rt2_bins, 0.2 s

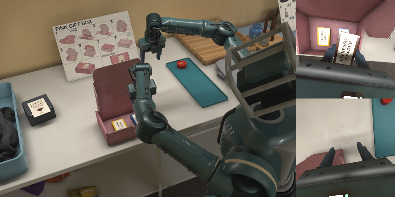R 564 -338 1012, 18 -17 -97, -69 -73 0, 68. L 525 -136 918, 16 -20 -97, -77 -64 0, 56. Base. Camera 40 828 1823, 33 -70 -63, -92 -39 -4

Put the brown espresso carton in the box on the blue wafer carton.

0 126 115 110 128 128 127 97 144 124 115 129 127 143 148 128 128 128
